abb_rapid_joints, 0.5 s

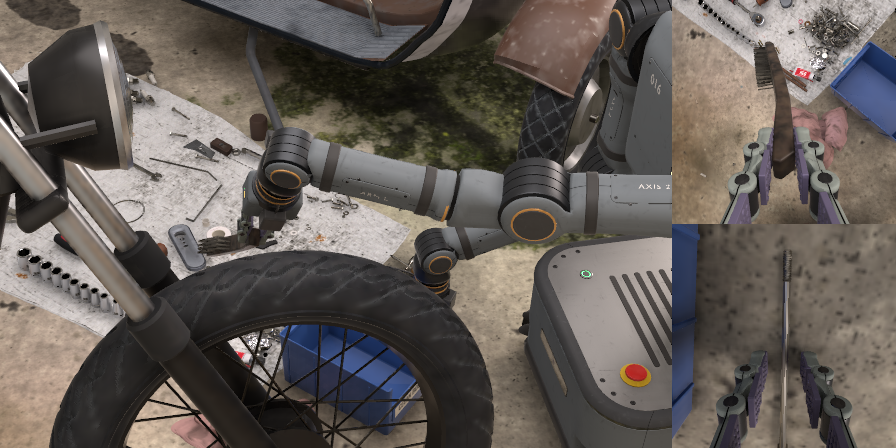R joints -3 0 76 -2 -69 37, 398 -228 20, 6 -4 -100, -59 -81 0, 29. L joints 77 -19 24 14 -81 104, 709 -75 468, 23 -40 -89, -97 2 -26, 16. Torso joints 148. Camera 784 1182 1576, -12 -74 -66, -99 17 -1
T_ROB_R: MoveAbsJ [-2.8,0.3,75.6,-2.1,-69.5,36.6], vmax, fine, tool0;
T_ROB_R: g_MoveTo 28.6;
T_ROB_L: MoveAbsJ [77.0,-19.3,24.0,14.0,-81.2,103.9], vmax, fine, tool0;
T_ROB_L: g_MoveTo 15.9;
Set_torso [148.3];

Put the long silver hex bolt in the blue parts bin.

T_ROB_R: MoveAbsJ [-2.7,0.3,75.4,-2.3,-69.1,36.7], vmax, fine, tool0;
T_ROB_R: g_MoveTo 10.9;
T_ROB_L: MoveAbsJ [76.9,-19.3,24.2,14.1,-81.2,103.9], vmax, fine, tool0;
T_ROB_L: g_MoveTo 0.3;
